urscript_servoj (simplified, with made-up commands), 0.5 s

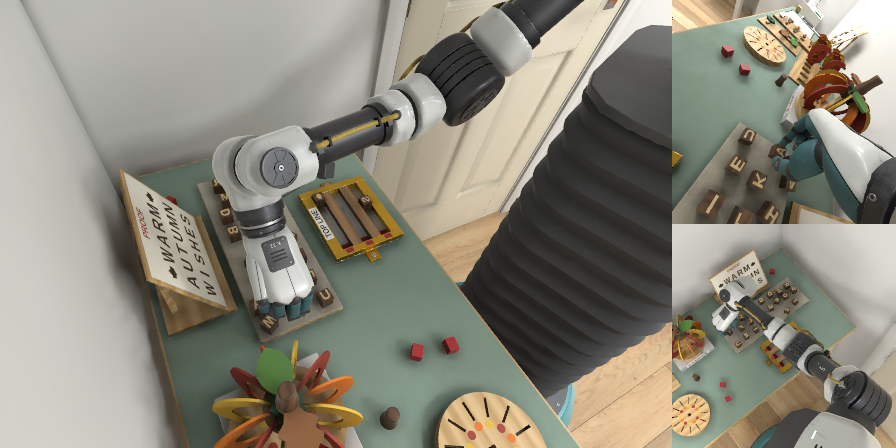R joints 32 20 59 53 -86 -81, 513 -303 49, 0 -1 -100, 33 94 0, 6, tips 15 31 124, 16 61 125, 6 44 71, -10 40 63, -21 39 57. Torso joints 438. Base. Camera 707 -90 597, -50 -38 -78, -68 73 8
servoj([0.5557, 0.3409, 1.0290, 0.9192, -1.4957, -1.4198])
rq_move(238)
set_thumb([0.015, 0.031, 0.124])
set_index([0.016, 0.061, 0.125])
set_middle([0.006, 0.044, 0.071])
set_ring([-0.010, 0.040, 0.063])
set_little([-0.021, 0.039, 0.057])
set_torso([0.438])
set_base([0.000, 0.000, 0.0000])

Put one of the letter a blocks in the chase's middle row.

servoj([0.3053, 0.4332, 1.4427, 0.9337, -1.3723, -0.9548])
rq_move(255)
set_thumb([0.016, 0.042, 0.121])
set_index([0.017, 0.049, 0.122])
set_middle([0.006, 0.044, 0.066])
set_ring([-0.010, 0.040, 0.058])
set_little([-0.021, 0.040, 0.053])
set_base([0.000, 0.000, 0.0002])
